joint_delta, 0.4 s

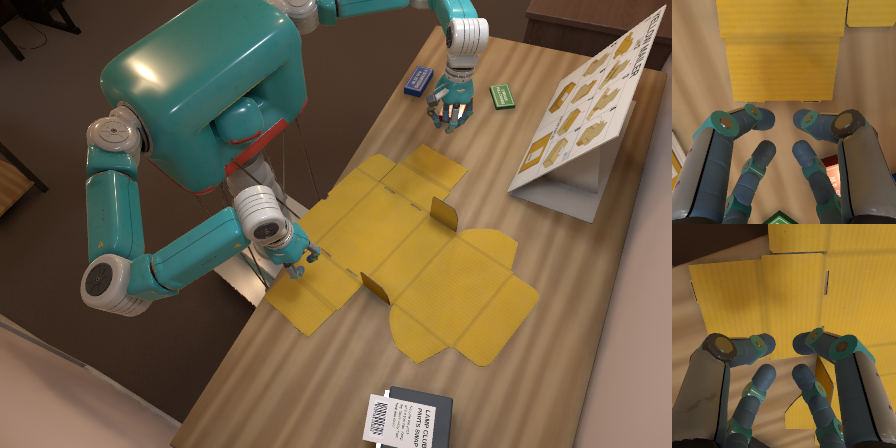R joints 73 53 -45 103 92 -99 22, 472 -186 125, 1 18 -98, 75 65 12, 23, tips 0 -18 123, 18 0 123, 0 19 123, -18 0 123. L joints 74 68 -54 97 -81 93 -92, 495 291 122, 0 -17 -99, -74 -67 12, 24, tips 0 19 123, 19 0 123, 0 -19 123, -19 0 123. Torso joints 326. Base. Camera 896 -411 939, -43 34 -83, 74 66 -12

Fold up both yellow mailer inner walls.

R419571515514487535409501t500500500i500500501m500500500r500500500 L448504488520469451493500t500500500i500500500m500500500r500500500 B502500503
